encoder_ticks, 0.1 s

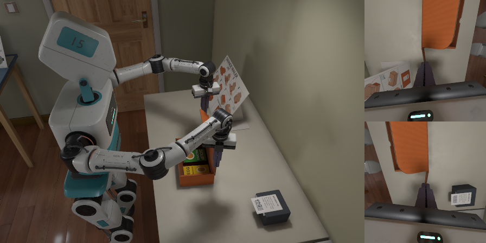R joints 100 21 -90 58 97 -99 -44, 585 -166 212, -2 0 -100, 99 -14 -2, 2. L joints 94 24 -79 65 89 -104 -36, 568 175 213, -3 0 -100, -97 -23 3, 2. Torso joints 376. Base. Camera 424 -929 1156, 2 74 -67, 100 -4 -2
3180,2281,1023,2703,3149,927,1544,2,3115,2324,1153,2785,3058,861,1642,2,376,0,0,2048

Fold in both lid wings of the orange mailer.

3181,2294,1027,2741,3151,922,1675,0,3109,2338,1162,2822,3061,858,1775,0,376,0,0,2048
